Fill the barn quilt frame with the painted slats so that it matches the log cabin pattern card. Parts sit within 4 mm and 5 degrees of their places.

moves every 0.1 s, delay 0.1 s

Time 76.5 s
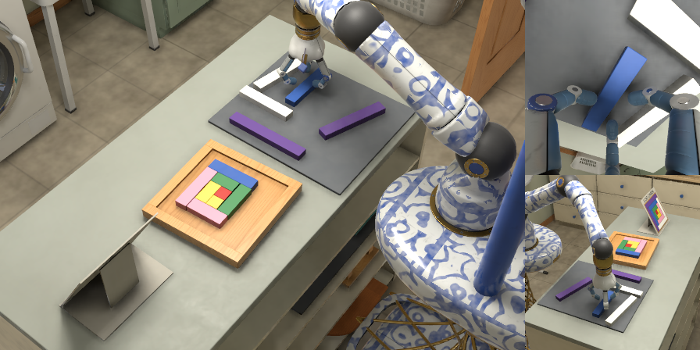C548 R524820615499600501422499562048t500468633i528516633m473515632e543722542

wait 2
R500500500
hold
Rt500502500i498499500m502499500
Rt500508500i493496500m507496500
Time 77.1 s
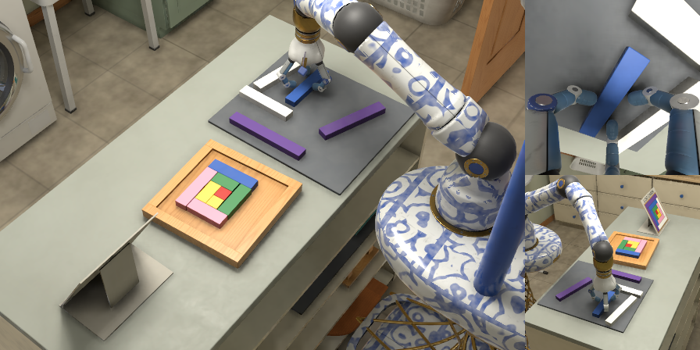C548 R524822615499600501422499562048t500468633i528516633m473515632e543723543

Rt500511500i489494500m510494500
Rt500507500i490494500m510495500
Rt500502498i499498498m501499498
Rt500503497m499498497
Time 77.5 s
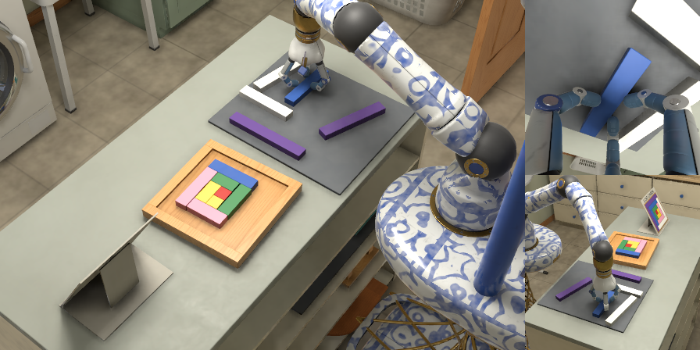C548 R524822615499600501422499562034t500473634i520514634m480514634e543723543

hold
Rm499499499
Rt500503499i500498499
hold
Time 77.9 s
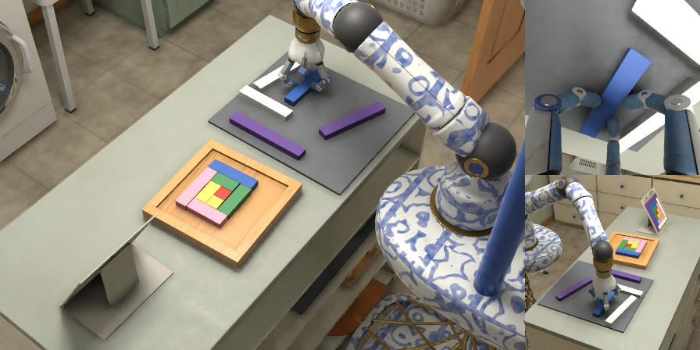C548 R524822615499600501422499562035t500473633i521514632m479514631e543723543

hold
R500489498
R498479494
R494472481
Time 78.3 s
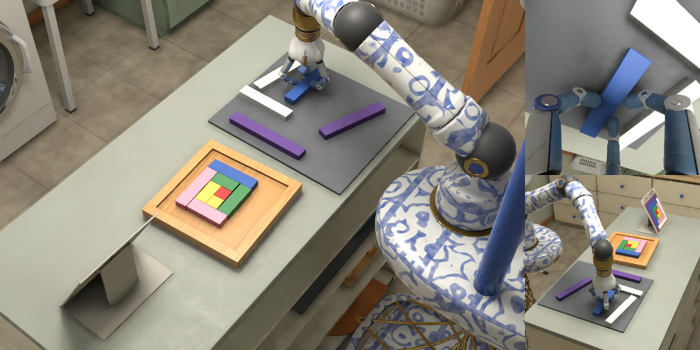C548 R524819615499600501422499562035t500473633i521514632m479514631e543723543

R490474467500499500500
R485481452e498477461
R481490442499498499500e497481456
R480495436499498498500e499483456
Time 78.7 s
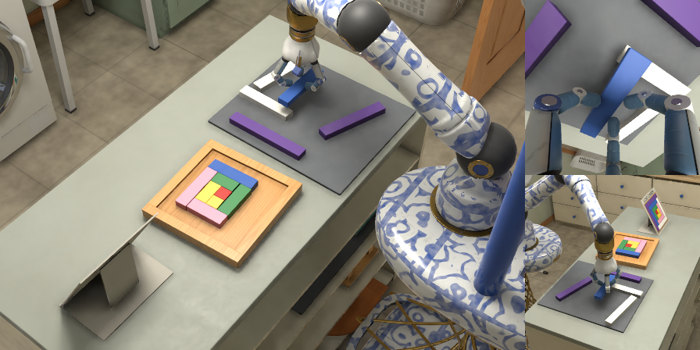C548 R518810600499600501421498562035t500473633i521514632m479514631e543713531

R480497436e501485457
R480497436499498499500e503487459
R480497436e504489461
R480497436499498498500
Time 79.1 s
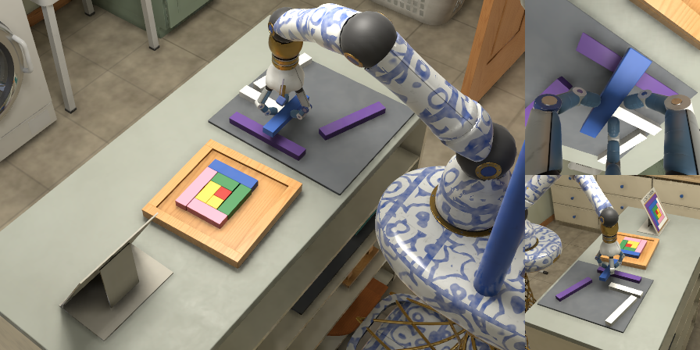C548 R508809573500600501419500559035t500473633i521514632m479514631e543706513

R480497436499498498500
R480497436
R480497437498498499500
R480497437e505500469
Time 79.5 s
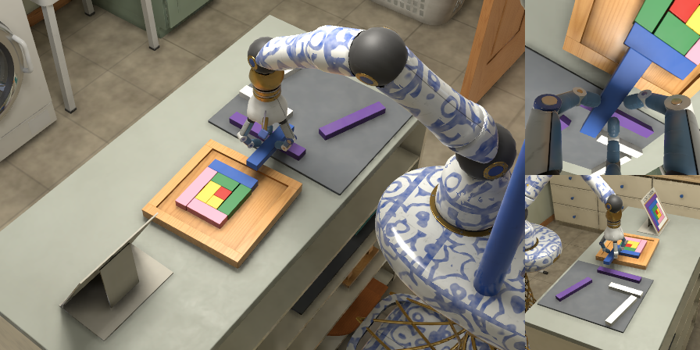C548 R499808547502600500418501558035t500473633i521514632m479514631e545703497

R480498438499498499500e504503468
R482500442e503505472
R485504450e502506478
R489509464e498507485
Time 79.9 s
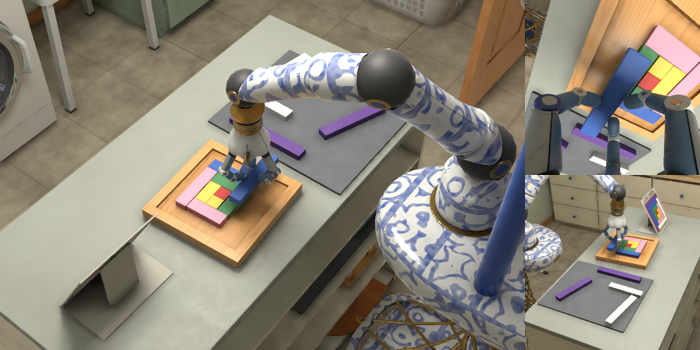C548 R489807522503600499417503556035t500473633i521514632m479514631e547704484

R492512476e496507490
R496509488e497505495
hold
hold
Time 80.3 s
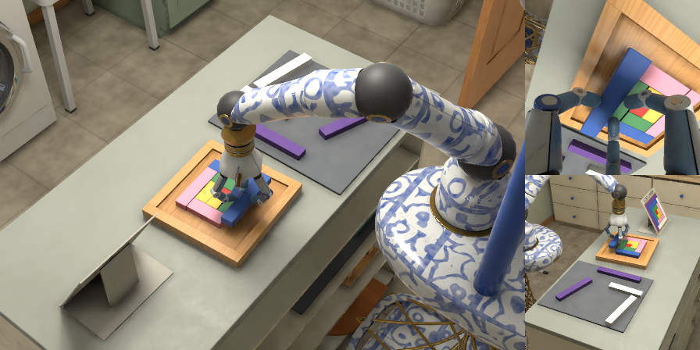C548 R486811514503600499417503556035t500473633i521514632m479514631e546706479

hold
R500504500499499500500
R500509501
R499511501
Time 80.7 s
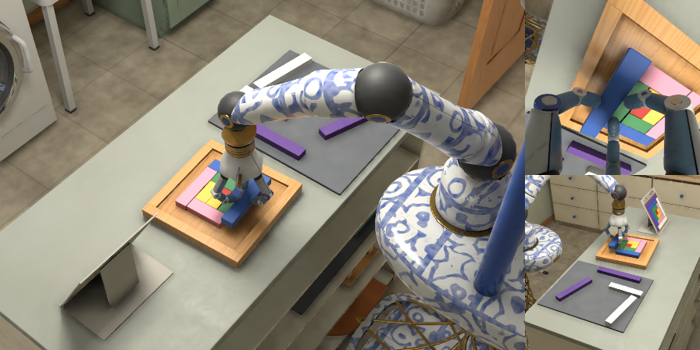C548 R486813513503600498417503555035t500473633i521514632m479514631e546707479

R498511501
R498509502500500501500
R498507502
hold
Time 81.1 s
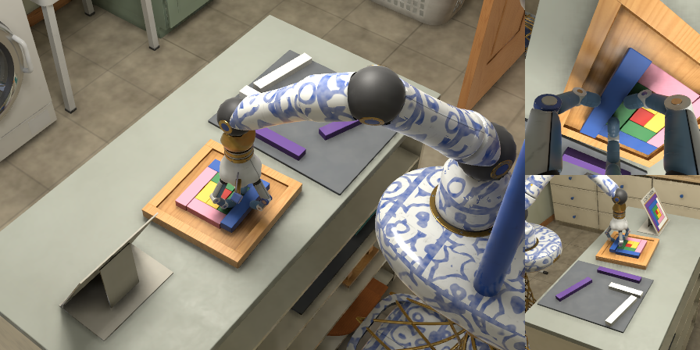C548 R486817514502600498417503555035t500473633i521514632m479514631e543709480

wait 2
Rt500502499i500499500
R500500500t500501500m500499500
Rt500499500i501500500m499500500
Rt500498500i501501500m499501500
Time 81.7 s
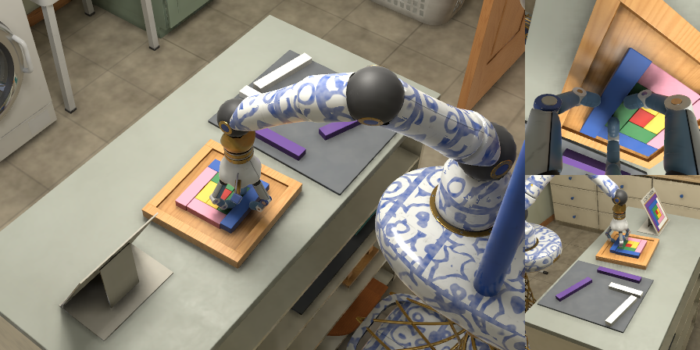C548 R485817514502600498417503555035t500473633i521514632m479514631e543709480

Rt500497500i502501500m498502500
Rt500496500i505502501m496502501
Rm496501501
Rm496500501
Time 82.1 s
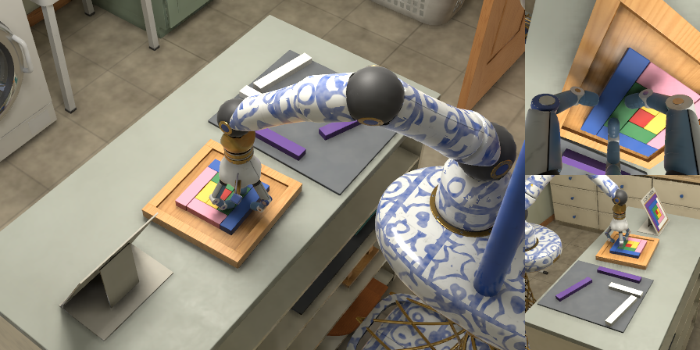C548 R485818514502600498417503555040t500470633i523515632m477515632e543709480

Ri502500500
hold
hold
R501491509500498500500t500500499i501501500m499501500
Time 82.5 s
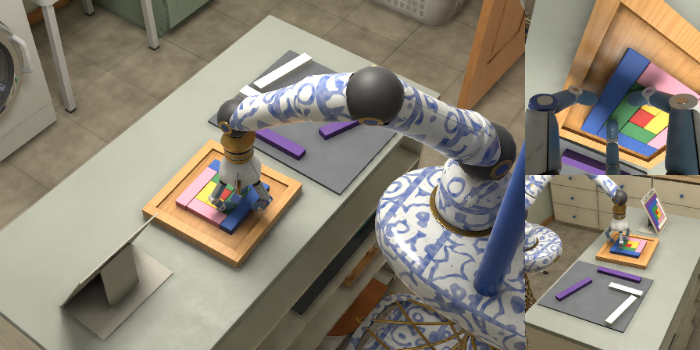C548 R485818514502600498417503555046t500468633i526515633m474515632e543709480

R502482519500494500500
R504482534500485500500
R505489547500474501500
R506495558500467501500e495496535
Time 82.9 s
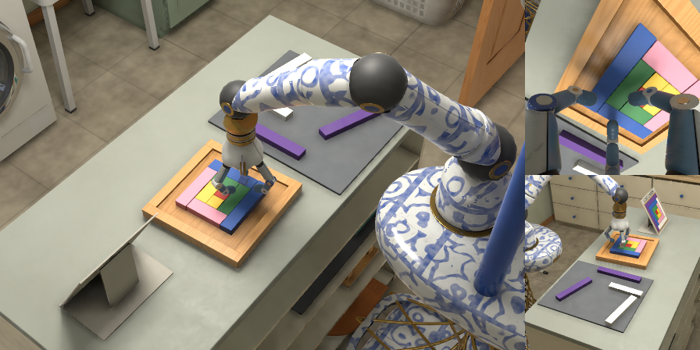C548 R487812524502600499409503541047t500468632i527516633m473516633e544706485

R507497563500464502500e495499538
R507498564500463502500
R507498564501463501500
R506498564501463501500
